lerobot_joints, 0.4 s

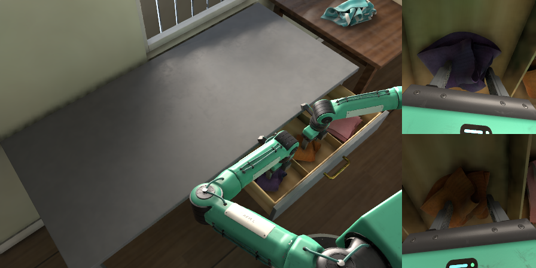R joints 71 43 -94 105 72 -78 56, 537 -193 653, 0 0 -100, 14 -99 0, 65. L joints 69 22 -93 102 68 -84 90, 499 21 654, 1 0 -100, 14 -99 0, 65. Torso joints 486. Base. Camera 97 578 1842, 50 -27 -83, -50 -87 -2
{"right_j1.pos": 71.3, "right_j2.pos": 43.0, "right_j3.pos": -93.5, "right_j4.pos": 104.8, "right_j5.pos": 72.1, "right_j6.pos": -78.2, "right_j7.pos": 56.0, "right_grip.pos": 59, "left_j1.pos": 69.2, "left_j2.pos": 22.1, "left_j3.pos": -92.7, "left_j4.pos": 102.2, "left_j5.pos": 68.2, "left_j6.pos": -83.9, "left_j7.pos": 89.7, "left_grip.pos": 59, "t1.pos": 486.1, "forward.pos": 0.0, "left.pos": 0.0, "turn_left.pos": 0.0}

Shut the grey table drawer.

{"right_j1.pos": 75.4, "right_j2.pos": 44.4, "right_j3.pos": -90.9, "right_j4.pos": 108.5, "right_j5.pos": 76.1, "right_j6.pos": -83.0, "right_j7.pos": 56.9, "right_grip.pos": 59, "left_j1.pos": 74.3, "left_j2.pos": 22.5, "left_j3.pos": -89.6, "left_j4.pos": 105.9, "left_j5.pos": 73.7, "left_j6.pos": -89.0, "left_j7.pos": 92.1, "left_grip.pos": 59, "t1.pos": 484.8, "forward.pos": 0.0, "left.pos": 0.0, "turn_left.pos": 0.0}
